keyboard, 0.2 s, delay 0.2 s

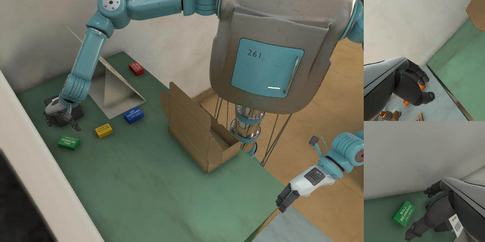R -422 733 636, 0 100 0, -97 0 24, 96, tips 15 -9 124, 21 102 125, 4 102 125. L 308 697 327, -22 96 -15, 81 26 52, 28, tips 15 -26 124, 21 -68 125, 4 -69 125. Base. Camera 849, 1 74 67, 100 -2 0

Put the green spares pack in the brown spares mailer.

-
